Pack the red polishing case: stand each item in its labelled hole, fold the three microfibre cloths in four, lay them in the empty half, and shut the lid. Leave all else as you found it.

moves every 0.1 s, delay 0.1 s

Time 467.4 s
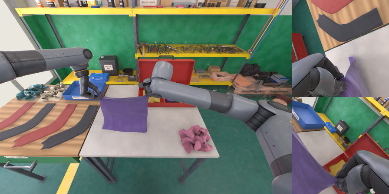C542 R501606369501600499465501594000t517545623i524553626m506542622r486543556e590569305 L434606367574567500559436550000t519454623i524445626m506460620r486457557e400533293 E500542

R500511513500503500500 L499511513503500500500
R500512514501503500500 L499512513503500500500
R501512513501503500500 L499512513504500500500
R501512513500503500500 L499512512504500500500
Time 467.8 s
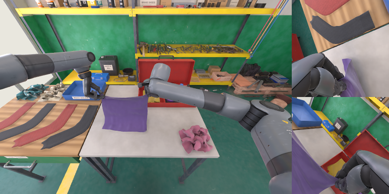C542 R501612376501600499470501595000t517545623i524553626m506542622r486543556e586571306 L434612374574567503559433546000t519454623i524445626m506460620r486457557e403537296 E500542

R501511512500503500500 L500511512
R501512512 L499512512503499501500
R501513512501502500500 L499513512503499501500
R501514511500503500500 L499513511503500500500
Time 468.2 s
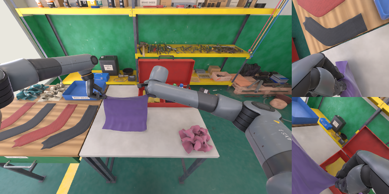C542 R500616381501600499473501596000t517545623i524553626m506542622r486543556e583573307 L434617379573568506559432544000t519454623i524445626m506460620r486457557e406542300 E500542

R501514511500503500500 L499513510503500500500
R500514511501503500500 L499513510504500500500
R501514511501503500500 L499513510
R501514510500502500500 L499514510503500500500
